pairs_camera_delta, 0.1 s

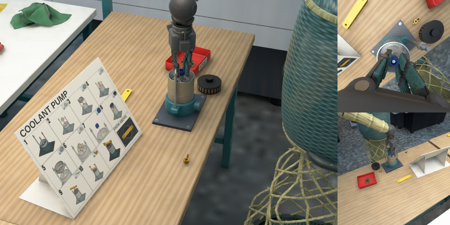R 43 -148 1755, -1 79 61, 98 -12 16, 20. Camera 1131, 0 -79 -61

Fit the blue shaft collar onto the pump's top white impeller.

position x=-1 y=-3 z=-2 rotation rx=+0.0 ry=+0.1 rz=+0.0 grip=-20
